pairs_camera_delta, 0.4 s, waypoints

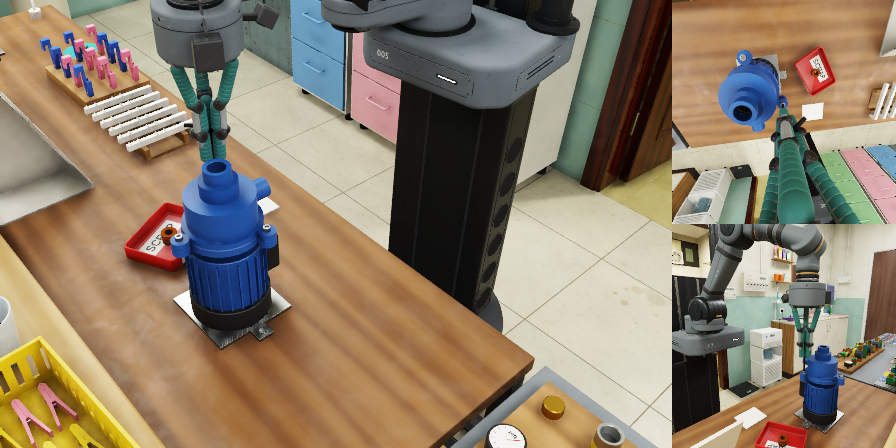R -159 -96 906, -2 77 64, -98 -15 15, 4. Base. Camera 732, 1 -77 -64

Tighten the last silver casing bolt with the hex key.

position x=+1 y=+4 z=+2 rotation rx=-1.4 ry=+43.1 rz=+35.0 grip=-4 | base forward=+0 left=+0 turn_left=+0.0
